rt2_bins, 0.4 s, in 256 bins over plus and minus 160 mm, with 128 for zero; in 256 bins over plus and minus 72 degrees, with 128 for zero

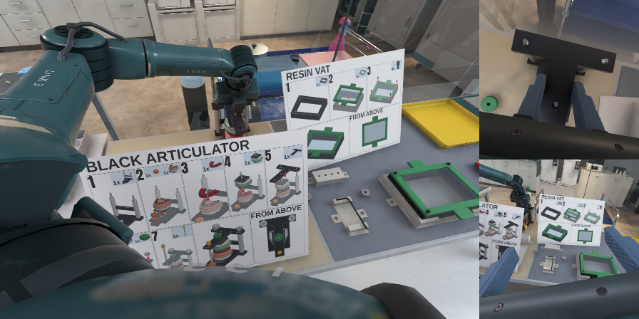R 289 -279 1264, 67 72 -18, 73 -59 35, 110. L 587 384 987, 32 33 -89, 72 -70 0, 33. Base. Head 33 47. Camera 96 43 1408, 57 37 -74, 55 -84 0

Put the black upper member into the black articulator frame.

0 128 128 128 128 128 128 0 128 128 121 128 128 128 255 128 128 128 128 128
